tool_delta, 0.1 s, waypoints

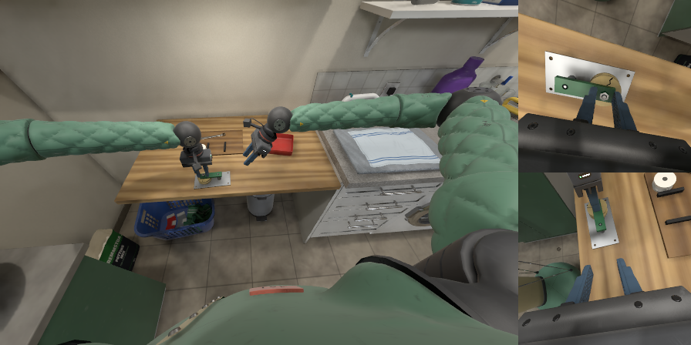R -50 504 498, -59 81 -7, -13 0 99, 40. L -242 575 473, 0 100 0, -99 0 -14, 26. Base. Camera 628, 0 77 64, 100 0 0

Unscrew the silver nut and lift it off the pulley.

R500501500 L500501499501500501474 B500499500
